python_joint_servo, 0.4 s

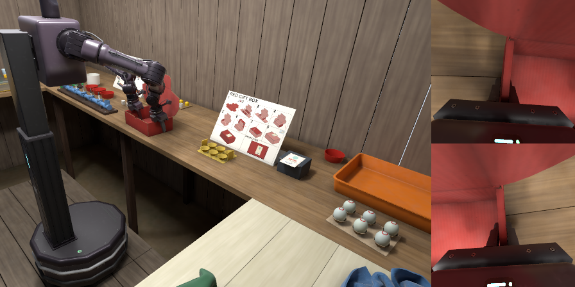R joints 67 37 -101 89 -51 -30 133, 502 -154 22, 28 1 -96, 2 -100 0, 14. L joints 67 27 -101 85 -56 -32 143, 496 93 19, 28 1 -96, 2 -100 0, 11. Torso joints 819. Base. Camera -385 -1446 698, 65 62 -44, 71 -70 6
right.servo_j([1.166, 0.648, -1.771, 1.552, -0.892, -0.517, 2.327])
right.gripper.move(0.014)
left.servo_j([1.163, 0.467, -1.770, 1.481, -0.974, -0.556, 2.492])
left.gripper.move(0.011)
torso.move(0.819)
base.move(0.000, 0.000, 0.000)

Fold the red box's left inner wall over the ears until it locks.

right.servo_j([1.157, 0.650, -1.781, 1.551, -0.865, -0.527, 2.314])
left.servo_j([1.136, 0.456, -1.797, 1.448, -0.904, -0.568, 2.456])
left.gripper.move(0.014)
torso.move(0.817)
